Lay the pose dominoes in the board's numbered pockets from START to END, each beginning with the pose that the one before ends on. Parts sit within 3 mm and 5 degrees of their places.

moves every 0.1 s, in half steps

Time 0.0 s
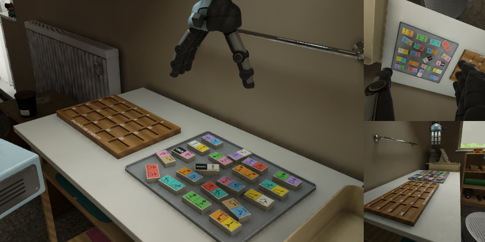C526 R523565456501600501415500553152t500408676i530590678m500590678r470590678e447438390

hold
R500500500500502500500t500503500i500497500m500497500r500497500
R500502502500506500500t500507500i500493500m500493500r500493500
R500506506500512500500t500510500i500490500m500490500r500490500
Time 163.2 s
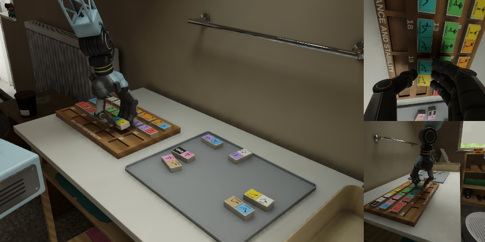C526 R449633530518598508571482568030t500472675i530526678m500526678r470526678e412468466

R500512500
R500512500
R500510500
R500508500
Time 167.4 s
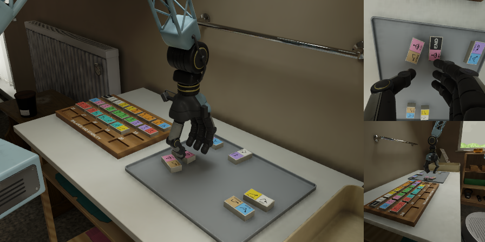C526 R513629474504600503571495570040t500467676i530530678m500531678r470531678e466461429

R592500420498500500500
R592500418
R590504420
R590508420500498500500
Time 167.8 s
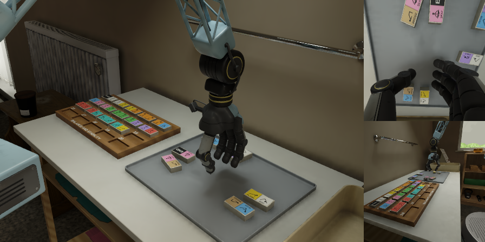C526 R532630456504600502571495570040t500467676i530530678m500531678r470531678e477464417

R590514420
R590518420500500500500
R578518430
R563516443
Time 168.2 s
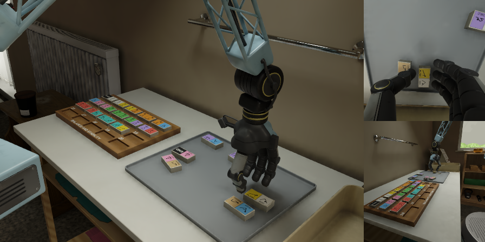C526 R550634440503600502571496571040t500467676i530530678m500531678r470531678e489469406

R542514464
R525512479
R510508491
R504502496
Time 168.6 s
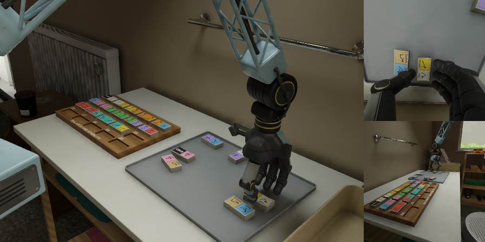C526 R555636436504600502571496571040t500467676i530530678m500531678r470531678e493473402

hold
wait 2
R500510500
R500518502
R500524502
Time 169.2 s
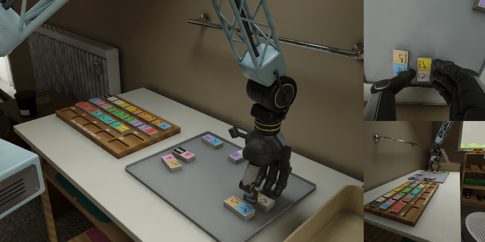C526 R555637436504600502571496571040t500467676i530530678m500531678r470531678e493474403

R500522500
R500514500
R500506500
hold
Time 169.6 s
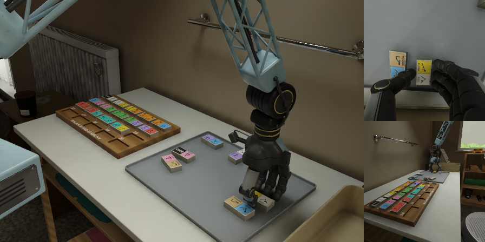C526 R555641436504600502571496571040t500467676i530530678m500531678r470531678e495476404

hold
hold
Rt500504500i500497500m500496500r500497500
R500502500t500505500i500495500m500494500r500495500
Rt500505500
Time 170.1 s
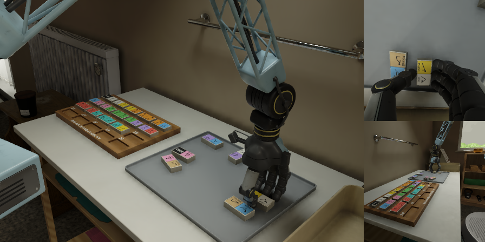C526 R555641436504600502571496571035t500469676i530528678m500528678r470529678e495476404

Rt500502500i500499500m500499500r500499500
Rt500508497i500497499m500496498r500497499
Rt500515495i500494498m500493497r500494498
R500490500t500517494i500492497m500491497r500492497
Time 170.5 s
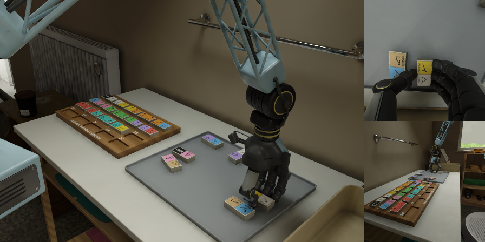C526 R555641436504600502571496571031t500472675i530526678m500526678r470527678e495476404

R498470500t500517494i500492497
R496458504i500491497m500491497r500492497
R492456508t500518494m500489497r500491498
R475464523i500490498
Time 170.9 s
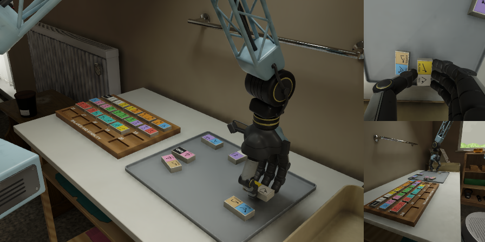C526 R554633437504600502571495570031t500472675i530526677m500526678r470527677e491471403

R450470544500500498500
R427478562500500496500
R412484574500502496500
R404492579500502496500
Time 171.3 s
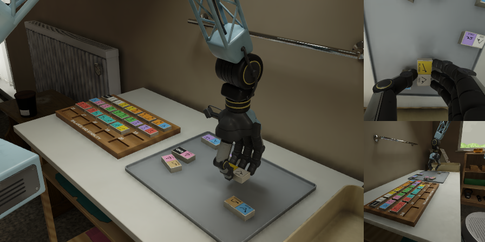C526 R538629451507600503571493570030t500472675i530526678m500526678r470527678e481464411

R402496583502500496500
R404498583502500496500
R406500579502500496500
R408500578500500496500t500516495m500490498e441490559
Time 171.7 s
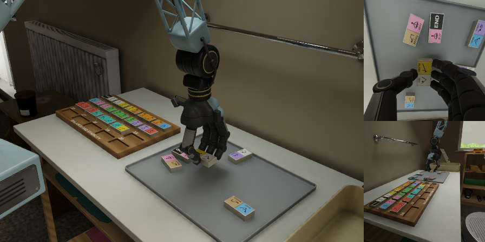C526 R517629469510599505571490570030t500472675i530526678m500526678r470527678e468460425

R410500576500502496500e441492555
R410500576502502496500e441494553
R406500577502500496500e446496545
R404500581502500496500t500516495i500492497m500491497r500492498e454500540
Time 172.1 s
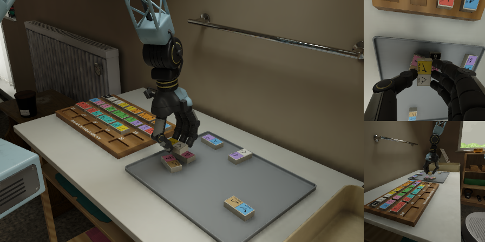C526 R497629486513599505571487569031t500472675i530526678m500526678r470526678e455459437

R406502583502500496500e458504538
R406504581502500496500e458506542
R408508578502502496500e446510549
R412508574502502496500e435512555
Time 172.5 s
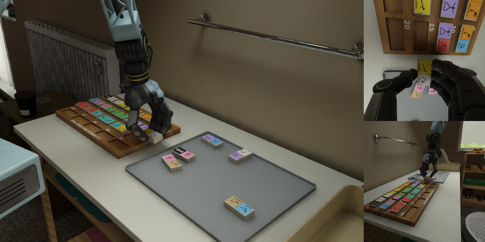C526 R480629501516598507571484568031t500472675i530526678m500526678r470526678e445460446

R421510566502500496500e435514551
R435508557e444512541
R454508538500500498500e463512528
R475506523
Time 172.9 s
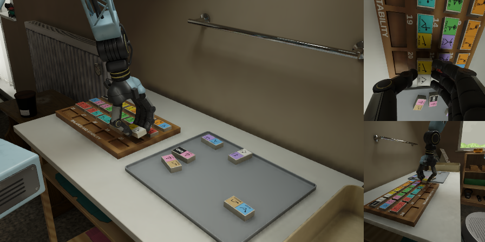C526 R465632514518598507571482568031t500472675i530526677m500526678r470526678e433463455

R490504509
R496500504502500500500
hold
hold
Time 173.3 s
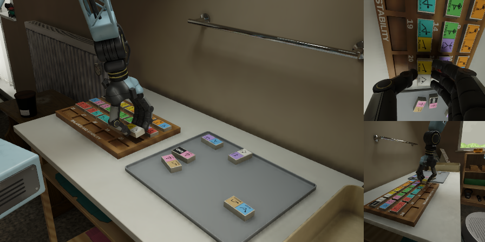C526 R464632515518598508571481568031t500472675i530526677m500526678r470526678e432463456

hold
hold
R500504500
R500510500500502500500
R498512500
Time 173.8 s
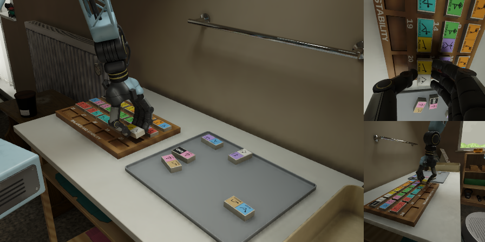C526 R464633515518598508571481568031t500472675i530526677m500526678r470526678e432464457

R498510500500502500500
R500510500
R500512500
R498510500
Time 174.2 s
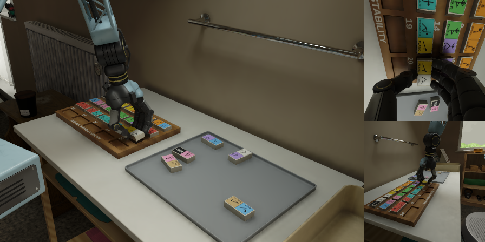C526 R464635515518598507572481567031t500472675i530526677m500526678r470526678e431466459

R494506502
R494502502500500502500
R498502502498500510500e536506492
R504506502495500518500
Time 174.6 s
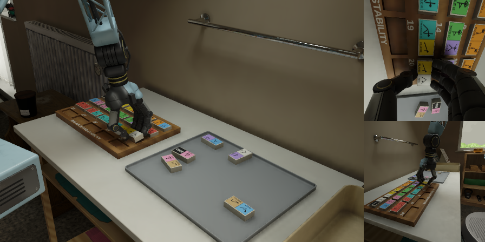C526 R463636515516599506573484567031t500472675i530526678m500526678r470526678e434466459

R506506502495500520500
R506504502497500518500
hold
hold
